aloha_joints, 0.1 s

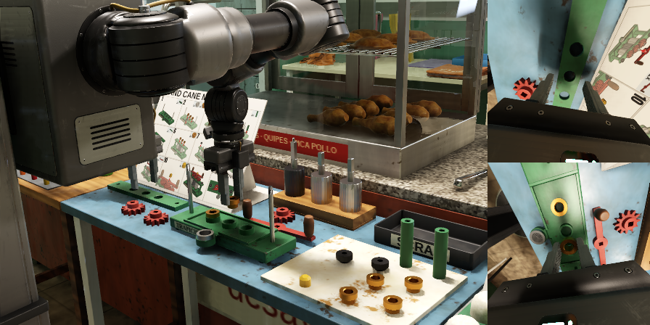R joints 93 5 -113 110 -68 -4 104, 420 -54 101, 0 0 -100, 100 -3 0, 30. L joints 88 44 -118 104 -62 -8 58, 473 330 47, 0 0 -100, 100 0 0, 57. Torso joints 802. Base. Camera -442 -908 557, 69 65 -30, 67 -74 -5
[1.540, 0.764, -2.053, 1.816, -1.086, -0.139, 1.020, 0.52, 1.629, 0.095, -1.969, 1.914, -1.183, -0.071, 1.824, 0.28, 0.802, 0.000, 0.000, 0.000]

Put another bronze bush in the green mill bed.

[1.540, 0.765, -2.053, 1.817, -1.086, -0.139, 1.020, 0.52, 1.584, 0.068, -1.985, 1.880, -1.171, -0.111, 1.817, 0.01, 0.802, 0.000, 0.000, 0.000]
